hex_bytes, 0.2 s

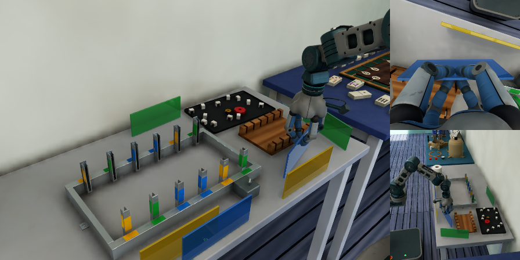R 343 601 908, 0 100 0, -98 0 -18, 9, tips 0 -13 157, 13 0 157, 0 15 158, -15 0 158. Base. Camera 692, 1 54 84, 100 -2 0

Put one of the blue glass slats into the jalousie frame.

80481B63D8038037C9FFF8008DC7406C88006B58006C86B69388006B6800800800
